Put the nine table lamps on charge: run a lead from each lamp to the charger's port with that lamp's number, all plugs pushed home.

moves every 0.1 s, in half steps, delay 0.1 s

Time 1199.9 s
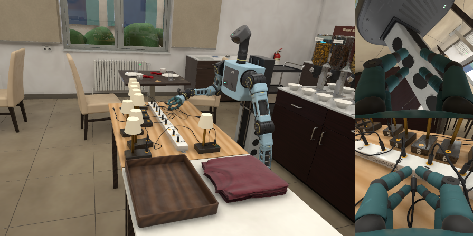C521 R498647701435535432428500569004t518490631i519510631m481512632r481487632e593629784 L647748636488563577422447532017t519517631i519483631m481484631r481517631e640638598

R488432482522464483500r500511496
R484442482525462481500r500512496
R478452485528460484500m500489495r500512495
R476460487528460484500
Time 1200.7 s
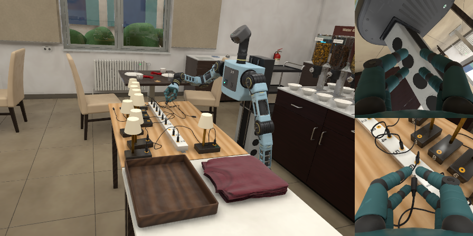C521 R492632695473564428406500535004t518490631i519510631m481512632r481488632e559616785 L647748636488563577422447532017t519517631i519483631m481484631r481517631e640638598

R472482486531458492500m500487495r500514494
R472486486531458494500r500514494
R471488488533460496500m500486494
R469490488533460498500r500515494
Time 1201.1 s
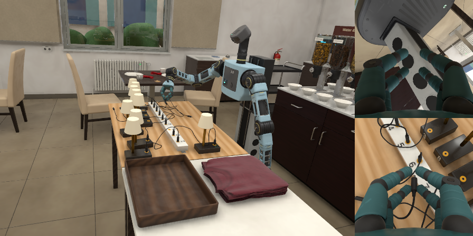C521 R488631694490575434401500516004t518490631i519510631m481512632r481488632e548614778 L647748636488563577422447532017t519517631i519483631m481484631r481517631e640638598

R471492488532460500500
R471494488532460502500m500485494r500515493
R473496490534460504500
R473496490533460506500m500485493r500516493
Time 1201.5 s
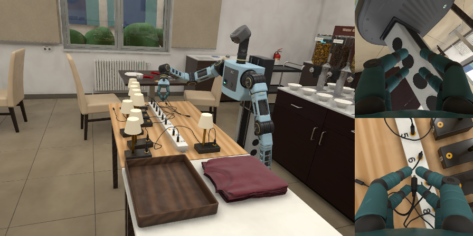C521 R483630692505586450400501491004t518490631i519510631m481512632r481488632e535608764 L647748636488563577422447532017t519517631i519483631m481484631r481517631e640638598

R473498492533460508500m500484493
R473498492533460510500
R474498495531462512500r500517493
R474498495530462514500m500483492r500517492
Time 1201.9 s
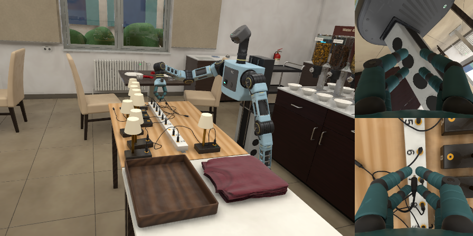C521 R479630691511593465404501471004t518490631i519510631m481512632r481488632e530603756 L647748636488563577422447532017t519517631i519483631m481484631r481517631e640638598

R476500495530462516500
R476500497530462516500
R476502497530460518500m500482492
R474502499530460520500r500518491
